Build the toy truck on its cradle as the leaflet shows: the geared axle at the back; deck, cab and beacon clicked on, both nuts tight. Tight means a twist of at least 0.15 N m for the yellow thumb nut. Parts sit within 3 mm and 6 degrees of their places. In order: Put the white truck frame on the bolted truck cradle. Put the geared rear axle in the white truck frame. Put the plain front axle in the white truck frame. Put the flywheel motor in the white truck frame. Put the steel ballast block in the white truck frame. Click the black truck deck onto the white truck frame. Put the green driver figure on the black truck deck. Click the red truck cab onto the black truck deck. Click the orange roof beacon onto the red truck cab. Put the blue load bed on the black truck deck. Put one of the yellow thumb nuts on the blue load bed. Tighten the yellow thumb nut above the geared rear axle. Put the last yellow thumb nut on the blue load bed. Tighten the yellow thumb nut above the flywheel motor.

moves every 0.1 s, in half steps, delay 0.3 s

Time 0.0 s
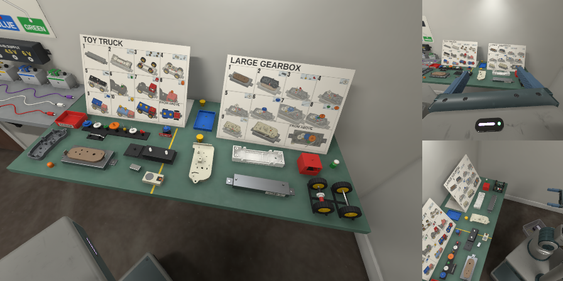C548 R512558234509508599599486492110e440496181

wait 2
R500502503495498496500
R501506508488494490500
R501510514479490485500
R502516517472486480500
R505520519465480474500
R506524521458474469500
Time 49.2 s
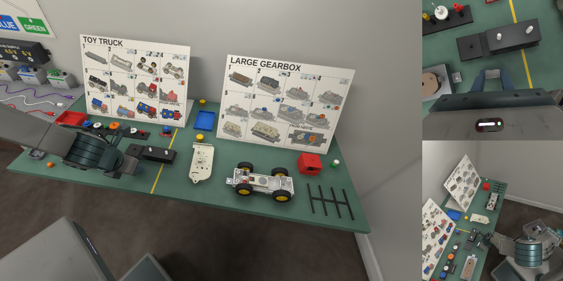C548 R442637338513591540595500469033e390513285

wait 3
R500484500
R503466500500502500500
R520446501500508500500
R539438506500514500500
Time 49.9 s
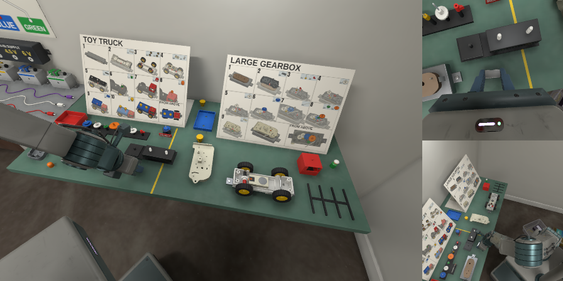C548 R442636338513591540595500469033e391512284

R562444512500520500500e602436482
R578458515500526500500e602456495
R591466515500532500500e565480506
R605468511502536501500e509508518
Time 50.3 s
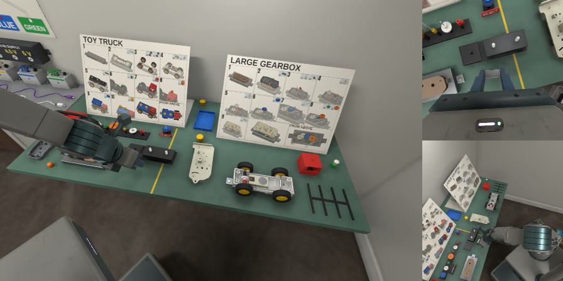C548 R448625339516591539593500462033e408497278

R612472501500540500500e478528534
R620480489498544499500e482534545
R626486479501546498500e497538552
R626492469501548498500e511538556
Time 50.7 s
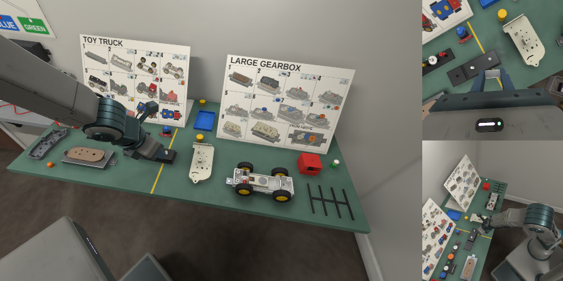C548 R469618341524591535581501441033e414497282

R623498463500548500500e522542562
R623502463500546500500
R623504466500546500500
R622508468498546499500
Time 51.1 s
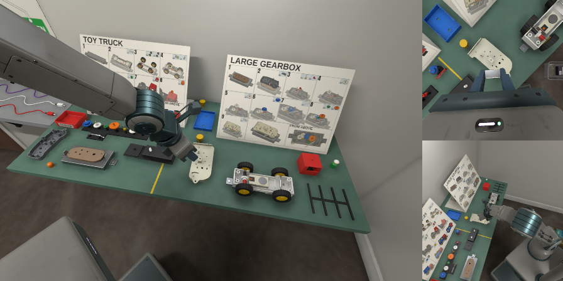C548 R496615336535591524556501417033e417506294

R621512469500546497500
R621518472501546498500
R618522475501544498500
R606524481500538500500
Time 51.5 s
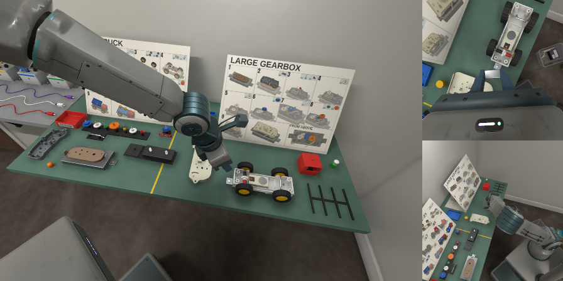C548 R523617329541591510524500403033e427519310

R587522485500532500500
R560516490501522498500
R536510493501514498500
R515504497
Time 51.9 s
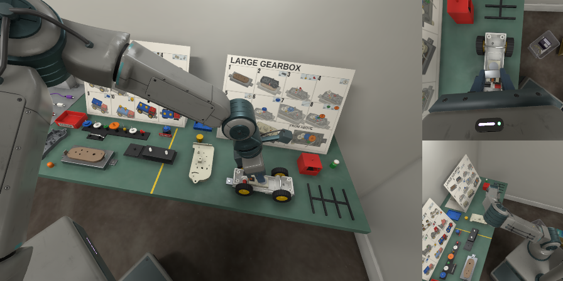C548 R547622324542591497493500400033e443535320

hold
hold
hold
hold
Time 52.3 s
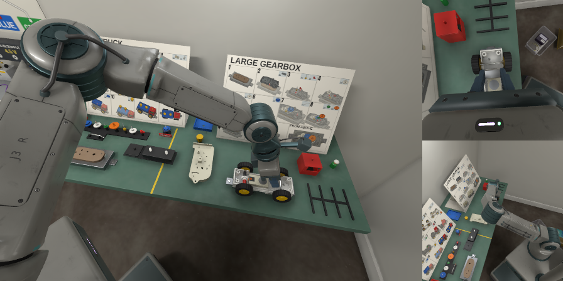C548 R554624323542591494484500401033e447538322

R500508500
R500518500
R500522500499498502500
R501518498
R501514498500500500500
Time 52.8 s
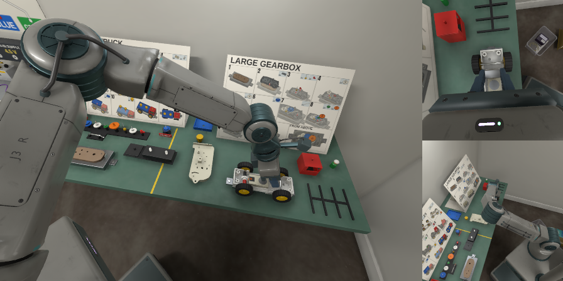C548 R553625323542591494484501401033e448539322

R500512500
R499510502
R500508500
hold
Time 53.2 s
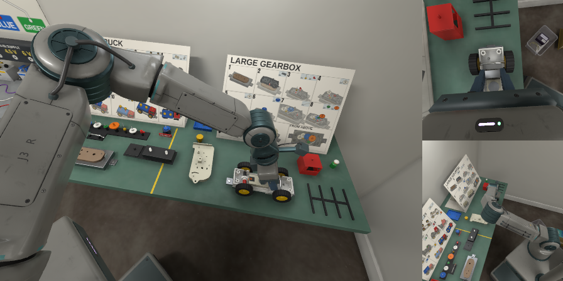C548 R554629323541591494485500401033e449540322

hold
R500502500
R500500500500500500510
R500500500500500500507
hold
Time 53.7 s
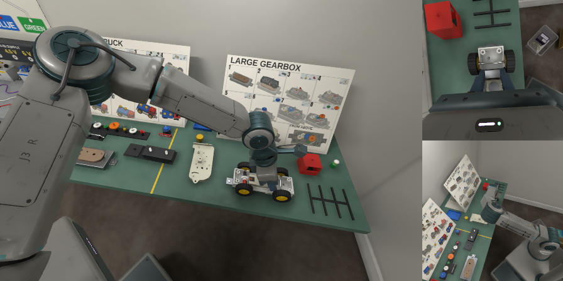C548 R554630323541591494485500401033e449541322

hold
hold
hold
R500484500
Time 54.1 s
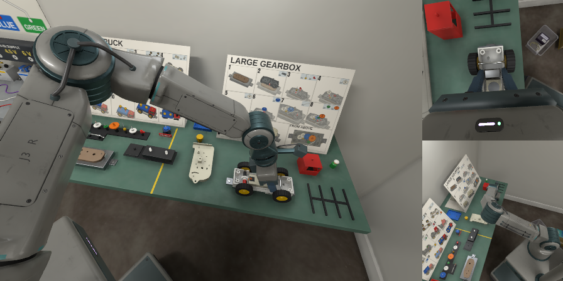C548 R554630323541591494485500401040e449541322

R497466500500498500500
R485452506501486498500
R473450511500472497500
R458462517501456496500e468430464
R447478521501446493509e475418451
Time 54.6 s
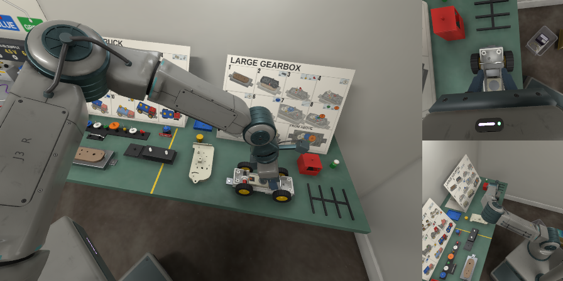C548 R552624324542591496489501401040e447536321

R441486525501440493500e491406438
R437488526502438494519e508402427
R436490528504438495500
R435490527504438495509
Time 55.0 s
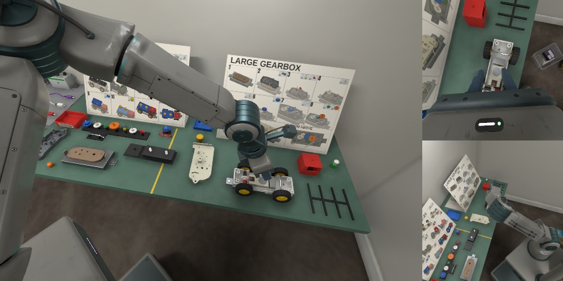C548 R541617328545589513527501404049e442518310

R433492525504436495500e517448444
R433496525505436497500
R430498528507436498500
R432498527507436498500
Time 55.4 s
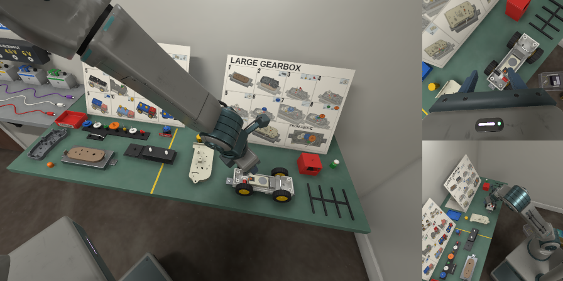C548 R527615334537586535567502425068e446502295

R430498526506436499500
R429500524507438501500
R428500522507438501500e504502501
R430500520508436499500
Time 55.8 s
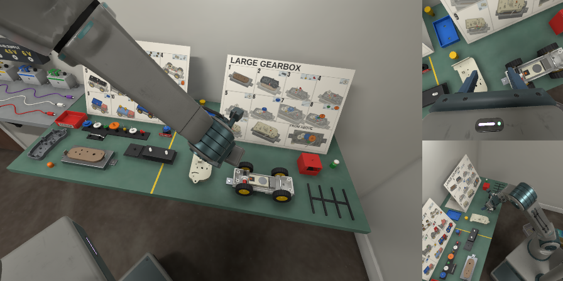C548 R514615339521584550591503459068e446500293

R428502522508436499500
R430502520507438501500
R428504519506438502500
R426506518506438502500e506518521
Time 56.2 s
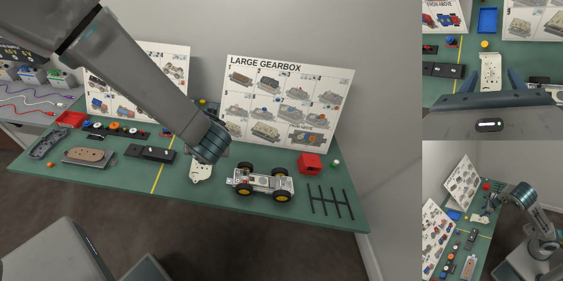C548 R499615344495581559600503505068e447500292

R431508516507438503500e503520525
R429508514507438503500
R430510513505438504500
R430512513505438504500
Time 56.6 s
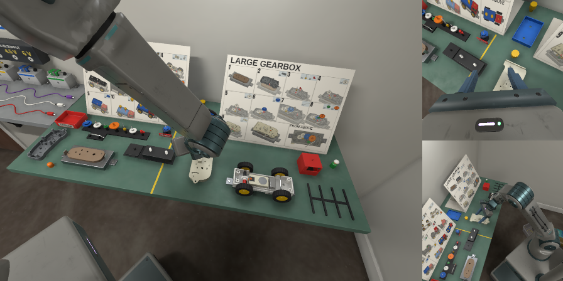C548 R483616348468578554587502549068e449502295

R432514511505438504500
R437514511503442505500e493534533
R447512508503450505500e490532531
R457512506503460505500
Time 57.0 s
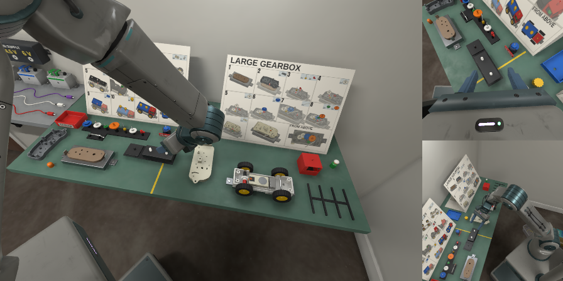C548 R466619351442575533551501586068e449509302

R469508503502472504500
R483506502502484501500
R492502501500492500500
hold
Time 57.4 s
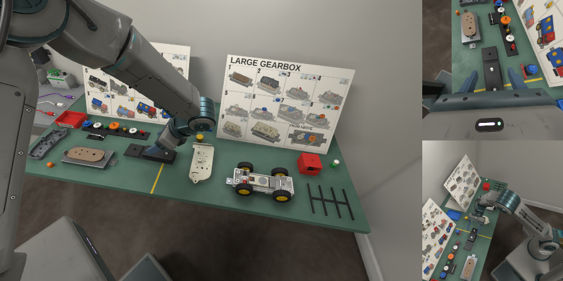C548 R456621352432572515522500598068e448514307

hold
hold
R494512501
R489526501
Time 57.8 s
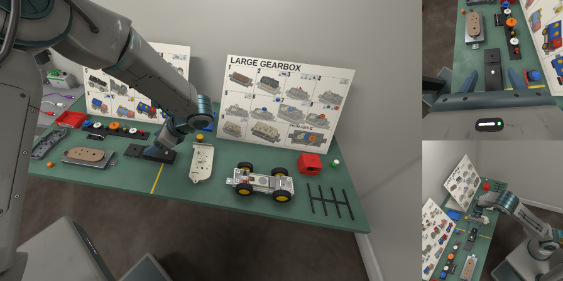C548 R455621352432572513518500598068e447515308

R483536502502500501500
R483538502
R486534501
R489526501
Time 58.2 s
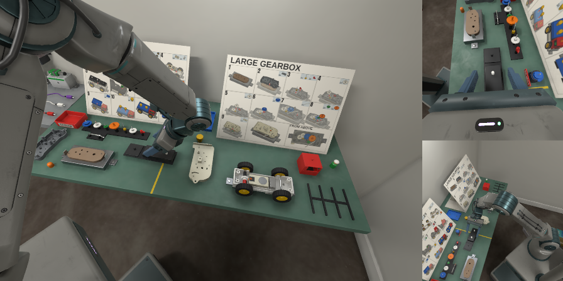C548 R453625352432572513518500598068e447516309

R492518501
R494514501
hold
hold
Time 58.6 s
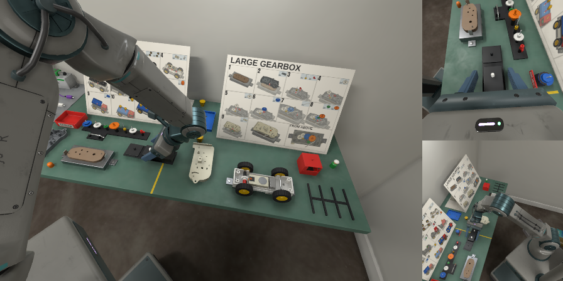C548 R450632353431571513519500598068e447521312

R500500500500500500460
R500500500500500500460e493504502
R500500500500500500460
R500500500500500500490
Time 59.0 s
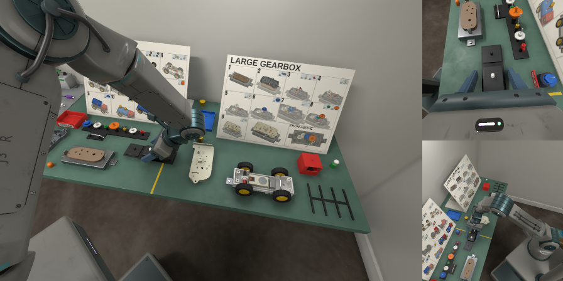C548 R450633353431571513518500598068e447521312

R501500498500500500490
R501500498500500500490
hold
hold
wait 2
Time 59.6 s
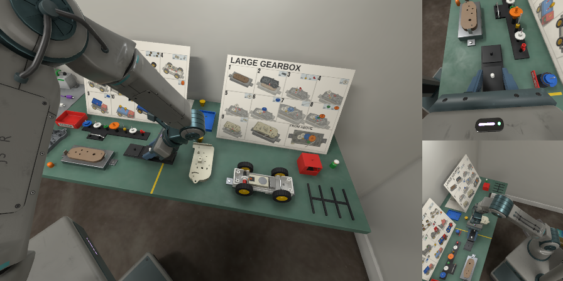C548 R450633353431571513518500598043e447522313

R500482500
R502464501500504500500
R510446500500514500500
R523438500500526500500
R537442502500540500500
R546454504500552500500e500454459
